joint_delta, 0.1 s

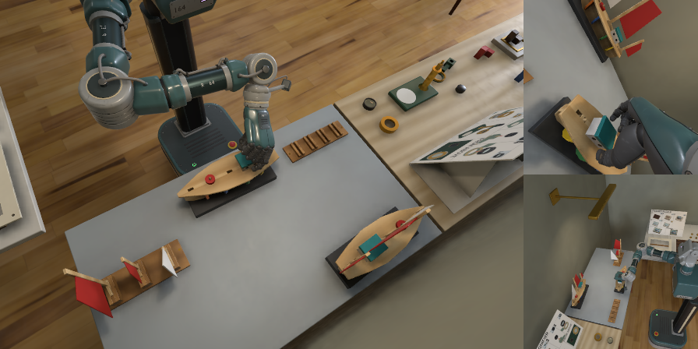R joints 84 26 -92 107 41 -107 70, 544 -69 125, -2 -48 -88, 100 -6 0, 38, tips 15 10 125, 15 82 125, 6 44 72, -10 40 64, -21 39 56. Torso joints 637. Base. Camera 874 -294 825, -34 29 -89, 55 83 6

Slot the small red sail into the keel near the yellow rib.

R505501505503505495497501t500500500i500500500m500500501r500500501l500500501 B500500500
